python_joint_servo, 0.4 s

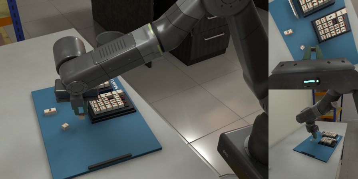R joints 11 42 71 -16 69 101, 595 -228 75, -7 -25 -97, -96 27 0, 15. Torso joints 329. Base. Camera 697 492 685, -28 -75 -60, -94 35 -1
arm.servo_j([0.195, 0.738, 1.232, -0.282, 1.202, 1.754])
arm.gripper.move(0.015)
torso.move(0.329)
base.move(0.000, 0.000, 0.000)

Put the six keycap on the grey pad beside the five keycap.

arm.servo_j([0.330, 0.603, 1.469, -0.294, 1.012, 1.436])
arm.gripper.move(0.012)
